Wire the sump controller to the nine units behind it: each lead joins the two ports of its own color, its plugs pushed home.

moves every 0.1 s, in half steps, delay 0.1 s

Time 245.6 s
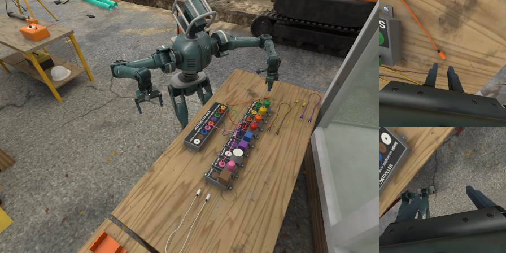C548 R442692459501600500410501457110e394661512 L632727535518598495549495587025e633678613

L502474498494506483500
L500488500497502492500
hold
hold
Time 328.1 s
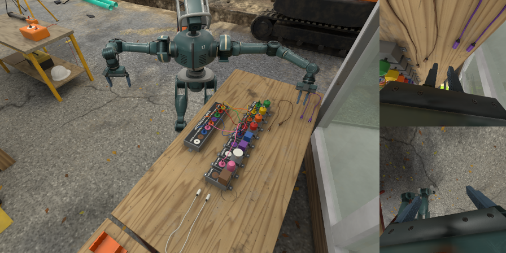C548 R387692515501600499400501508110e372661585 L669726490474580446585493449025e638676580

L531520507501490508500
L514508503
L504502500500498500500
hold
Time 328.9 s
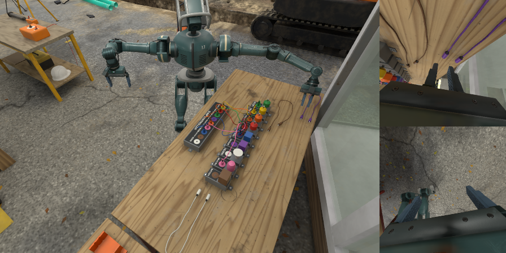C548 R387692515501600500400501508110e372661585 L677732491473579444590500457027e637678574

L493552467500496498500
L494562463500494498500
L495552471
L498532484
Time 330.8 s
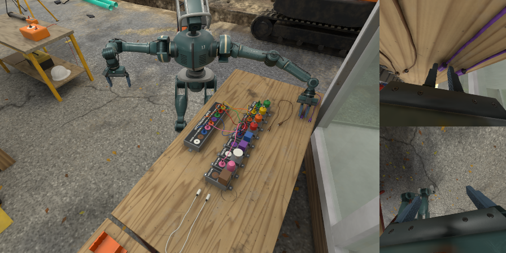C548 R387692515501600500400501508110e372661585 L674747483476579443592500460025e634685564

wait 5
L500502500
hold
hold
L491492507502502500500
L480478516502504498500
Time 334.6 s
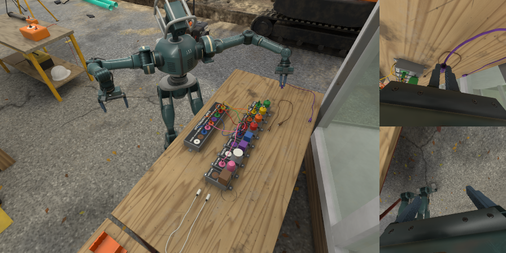C548 R394692459501600500404501472110e354661518 L654726541494583445597493479013e600672621

B519464556
B518465554
B518466552
B517467550
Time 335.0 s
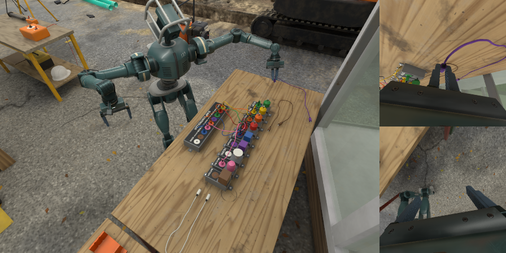C548 R404692435501600500410501456110e355661487 L646726559504583445600493495013e580672630

B515469546
B513472542
B512475538
B511478533
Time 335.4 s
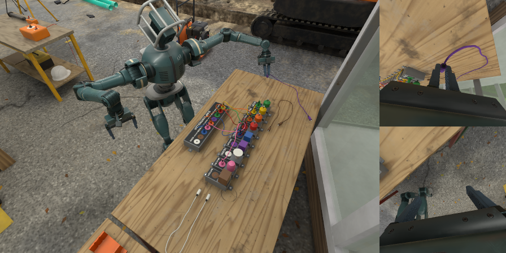C548 R415692416501600500418501443110e360661461 L637726574511583446599493510013e562672634

B509482528
B507486522
B505490516
B503493510
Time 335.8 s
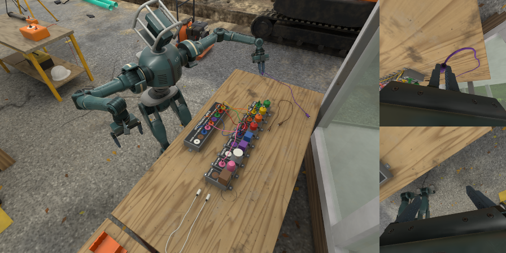C548 R424692405501600500423501436110e364661445 L631726582516583447598493518013e551672636

hold
hold
hold
hold
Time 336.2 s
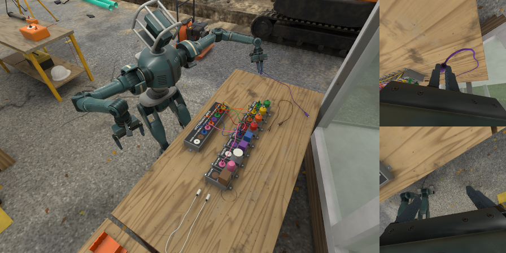C548 R426692403501600500424501435110e365661442 L630726584517583447598493520013e548672636

hold
hold
hold
L500498500e500490498
Le500484498
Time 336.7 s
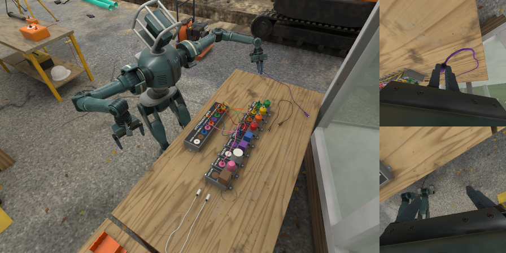C548 R426692403501600500424501435110e365661442 L630726584517583447598493520013e548672636

L500498500
L502498500e502488496
L500492500502502498500e502482496
L494480499504504496500
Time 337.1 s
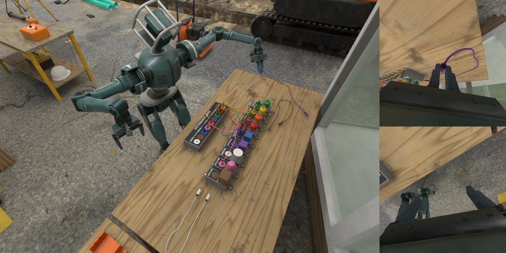C548 R426692403501600500424501435110e365661442 L630726584517583447598493520013e549670635

L488458495507508493500
L481428492513514487500
L473404489518518484500
L467386485522522482500
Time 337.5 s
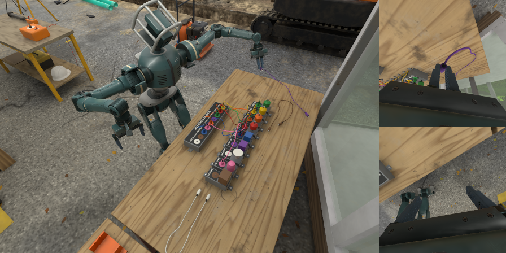C548 R426692403501600500424501435110e365661442 L627714583519586452598484511013e546666637

L465378484524524480500
L465374484524522478500
L465374484523520476500
L466376482523520474500
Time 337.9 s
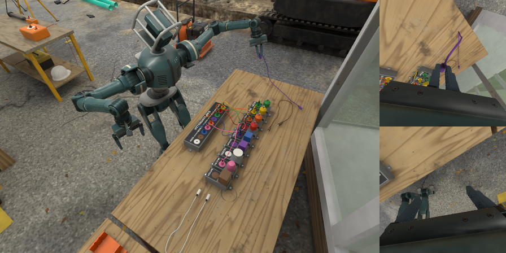C548 R426692403501600500424501435110e365661442 L620687580527589464594468491013e544661638

L468378483523520474500e516482482
L468378483521518474500e506458481
L468376483519516474500e488430483
L466370482519514470500
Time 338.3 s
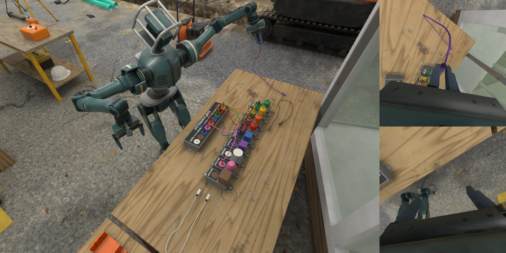C548 R426692403501600500424501435110e365661442 L613661577540588475584454473013e545656635

L464368480519514470500
L462374476517514470500
L461390472517516472500
L456426459521518474500
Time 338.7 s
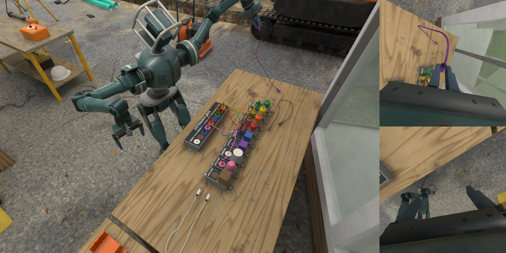C548 R426692403501600500424501435110e365661442 L606637573555582482571443460013e538637631

L449466445523520476500
L443510426526524479500
L436540415528528483500
L433554407528532483500e504486484
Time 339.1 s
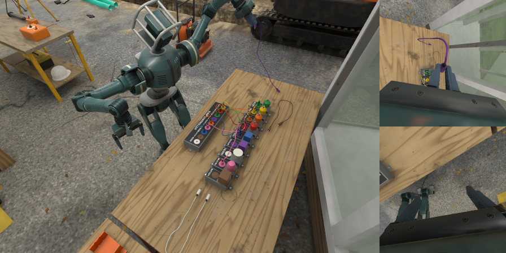C548 R426692403501600500424501435110e365661442 L593629559568572486550441436013e532628627

L431558404526532483500
L431560404524532484500
L432560402522534484500e500468458
L430562400520534486500e519476448
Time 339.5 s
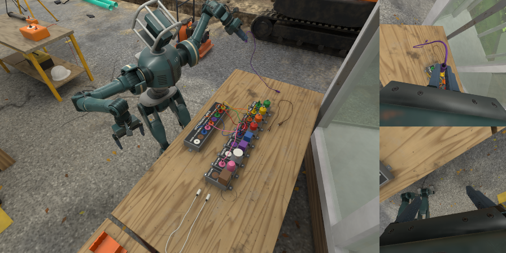C548 R426692403501600500424501435110e365661442 L578641539573566483525451417013e532623622

L430564400517534488500e541484434
L432564400515534489500e546488422
L433568405513532489500e547490410
L435578409513532491500e553502397
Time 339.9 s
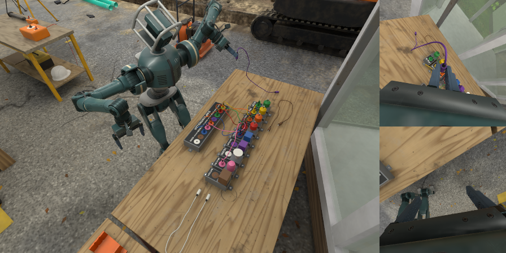C548 R426692403501600500424501435110e365661442 L563655517574561472498461408013e538618608

L440588415515530493500e558514385
L446598422517528494500e559530375
L453596433517526494500e553544377
L463576450513520495500e538544403
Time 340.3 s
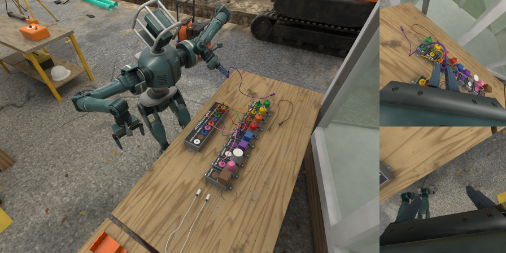C548 R426692403501600500424501435110e365661442 L550674500571561464476473407013e549620583

L473552465506514497500e527540430
L479542472506510497500e539562436
L479542474506510497500e556604427
L484540476506512499500e555630433
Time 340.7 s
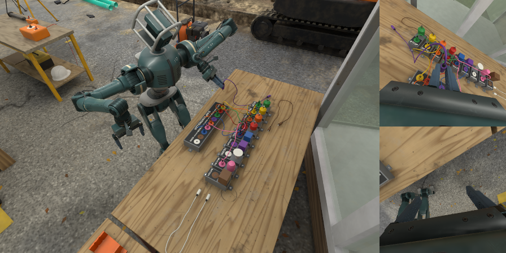C548 R425692404501600500424501435110e365661442 L544685493569561461467479408013e557631565

L493526487e534592461
Le511536487
hold
hold
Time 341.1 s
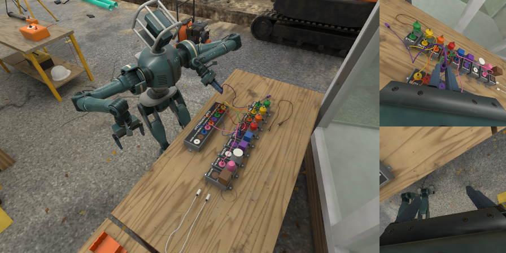C548 R426692403501600500424501435110e365661442 L542690490568561459463481409013e565649555

hold
hold
hold
L502500500
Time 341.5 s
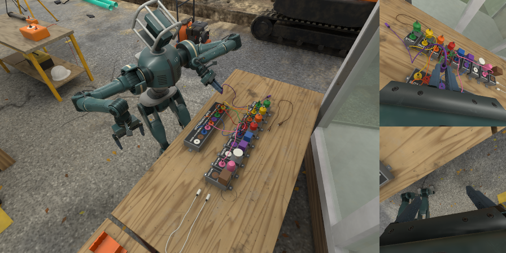C548 R426692403501600500424501435110e365661442 L542690490568561459463481409013e565649556

L508496503500498500500
L519492510500494502500e502490520
L529486515498492504500e502486534
L538480522498488504500e505482547
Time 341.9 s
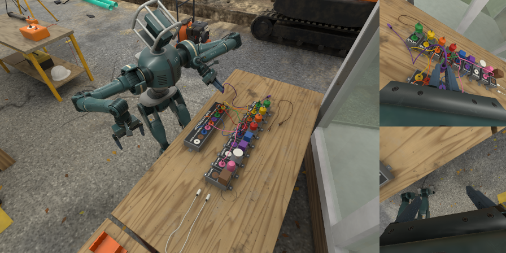C548 R426692403501600500424501435110e365661442 L545689492568562461466481408013e565648558

L549476529498484504500e502476557
L556472538496482504500e501476568
L560468544495480506500e498478576
L563466551495478506500e494478580
